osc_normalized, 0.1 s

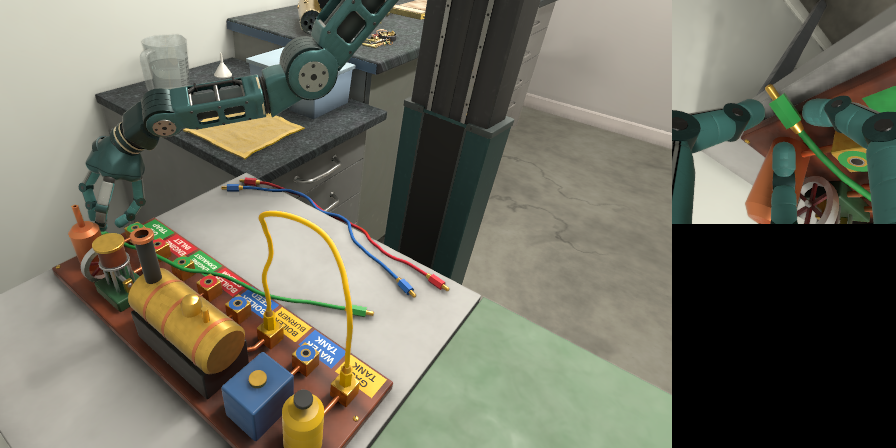R 602 -299 53, 43 3 -90, -35 93 -14, 33, tips 0 -25 152, 21 12 152, -21 12 152. Base. Camera 806 468 581, -59 -53 -61, -69 72 5

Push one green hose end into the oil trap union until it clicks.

[0.020, -0.005, -0.030, -0.012, -0.010, 0.025, 0.55, 0.000, 0.000, 0.000, 0.000, 0.000, 0.000, 0.000, 0.000, 0.000, 0.000, 0.000, 0.000]
